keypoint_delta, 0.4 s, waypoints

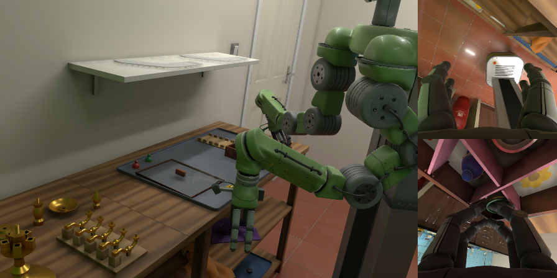R 435 597 1737, 51 85 -9, -20 21 96, 0, tips 18 -7 146, 18 7 146, -18 5 146, -18 -6 145. L 146 571 905, 0 100 0, 4 0 100, 126, tips 18 74 147, 18 -74 147, -18 -74 147, -18 74 147. Base. Camera 657, 4 33 94, 99 -11 0

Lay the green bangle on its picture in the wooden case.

R500501500500500496498501505t500497499i500503500m500503500r500497500 L500500500500500500500500500 B500500500
